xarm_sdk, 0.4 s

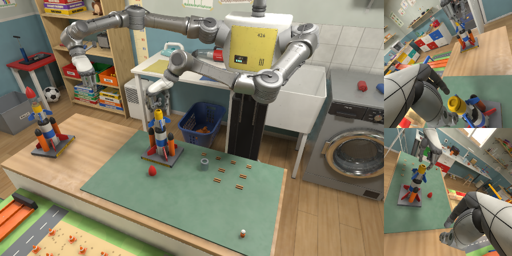R 588 -619 327, 0 0 -100, 57 82 0, 4, tips 16 36 134, 17 65 136, 6 47 80, -11 43 71. L 568 -296 282, 0 0 -100, -65 76 0, 26, tips 14 -21 134, 16 -80 136, 7 -47 80, -11 -43 71. Base. Camera 1328 197 830, -74 -32 -59, -39 92 -1
right.set_servo_cartesian([588.3, -618.5, 327.2, -179.8, 0.0, 144.9])
right.set_gripper_position(31)
right.move_thumb(16.1, 36.0, 134.3)
right.move_index(16.8, 65.2, 136.1)
right.move_middle(6.3, 46.7, 79.8)
right.move_ring(-10.7, 43.0, 71.1)
left.set_servo_cartesian([567.6, -295.9, 281.6, -180.0, 0.2, -139.3])
left.set_gripper_position(217)
left.move_thumb(13.7, -20.9, 134.3)
left.move_index(16.3, -80.4, 135.6)
left.move_middle(6.9, -46.8, 79.8)
left.move_ring(-10.6, -43.4, 71.2)
base.move(0.0, 0.0, 0.0)

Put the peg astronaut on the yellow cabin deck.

right.set_servo_cartesian([588.3, -618.1, 327.5, -179.8, 0.0, 144.9])
right.move_thumb(16.0, 36.1, 134.3)
right.move_index(16.7, 65.3, 136.0)
right.move_middle(6.2, 46.7, 79.9)
right.move_ring(-10.8, 43.3, 70.5)
left.set_servo_cartesian([603.7, -233.6, 300.2, -180.4, 0.1, -134.2])
left.set_gripper_position(126)
left.move_thumb(15.0, -27.8, 134.3)
left.move_index(16.3, -72.5, 135.6)
left.move_middle(6.9, -46.6, 79.8)
left.move_ring(-10.6, -43.4, 70.8)
base.move(0.1, 0.0, 0.0)
